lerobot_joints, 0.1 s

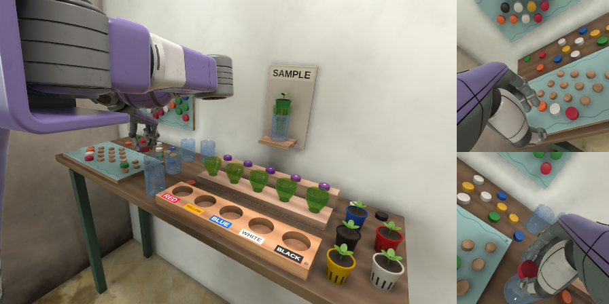R joints 109 15 -99 116 -135 100 -64, 446 24 916, 1 0 -100, 97 -26 1, 24, tips 15 26 124, 24 65 125, 6 65 125, -10 41 57. L joints 114 95 -96 134 58 -57 48, 414 331 967, 0 0 -100, -100 1 0, 33, tips 15 -23 124, 24 -70 125, 6 -71 126, -10 -41 65. Torso joints 430. Base. Camera -156 -465 1189, 89 29 -36, 32 -95 4
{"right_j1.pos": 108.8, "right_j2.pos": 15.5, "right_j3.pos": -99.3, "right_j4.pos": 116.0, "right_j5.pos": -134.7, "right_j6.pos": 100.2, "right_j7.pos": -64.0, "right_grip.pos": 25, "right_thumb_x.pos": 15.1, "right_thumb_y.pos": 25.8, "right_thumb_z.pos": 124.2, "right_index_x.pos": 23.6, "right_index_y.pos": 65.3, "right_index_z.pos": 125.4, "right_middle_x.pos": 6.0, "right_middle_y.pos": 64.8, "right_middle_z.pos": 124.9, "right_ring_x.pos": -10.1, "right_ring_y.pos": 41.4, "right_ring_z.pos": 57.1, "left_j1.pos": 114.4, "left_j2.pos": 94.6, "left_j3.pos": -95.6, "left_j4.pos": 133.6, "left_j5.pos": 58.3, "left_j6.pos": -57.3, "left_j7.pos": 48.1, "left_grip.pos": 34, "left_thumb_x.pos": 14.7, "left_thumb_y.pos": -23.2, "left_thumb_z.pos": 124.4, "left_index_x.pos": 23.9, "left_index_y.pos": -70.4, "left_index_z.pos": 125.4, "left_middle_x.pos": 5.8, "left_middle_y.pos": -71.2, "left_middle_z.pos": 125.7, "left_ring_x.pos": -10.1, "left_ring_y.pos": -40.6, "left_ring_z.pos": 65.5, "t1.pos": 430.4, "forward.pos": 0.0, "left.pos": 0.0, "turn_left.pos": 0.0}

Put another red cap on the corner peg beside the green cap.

{"right_j1.pos": 106.4, "right_j2.pos": 7.4, "right_j3.pos": -101.3, "right_j4.pos": 109.7, "right_j5.pos": -135.8, "right_j6.pos": 100.1, "right_j7.pos": -61.1, "right_grip.pos": 10, "right_thumb_x.pos": 15.1, "right_thumb_y.pos": 35.3, "right_thumb_z.pos": 122.2, "right_index_x.pos": 22.7, "right_index_y.pos": 59.5, "right_index_z.pos": 123.6, "right_middle_x.pos": 5.9, "right_middle_y.pos": 60.5, "right_middle_z.pos": 123.4, "right_ring_x.pos": -10.1, "right_ring_y.pos": 41.8, "right_ring_z.pos": 56.8, "left_j1.pos": 114.3, "left_j2.pos": 94.6, "left_j3.pos": -95.6, "left_j4.pos": 133.6, "left_j5.pos": 58.3, "left_j6.pos": -57.2, "left_j7.pos": 48.1, "left_grip.pos": 34, "left_thumb_x.pos": 14.9, "left_thumb_y.pos": -23.2, "left_thumb_z.pos": 124.4, "left_index_x.pos": 23.9, "left_index_y.pos": -70.4, "left_index_z.pos": 125.4, "left_middle_x.pos": 5.8, "left_middle_y.pos": -71.3, "left_middle_z.pos": 125.6, "left_ring_x.pos": -10.1, "left_ring_y.pos": -40.6, "left_ring_z.pos": 65.6, "t1.pos": 430.4, "forward.pos": 0.1, "left.pos": 0.1, "turn_left.pos": 0.0}
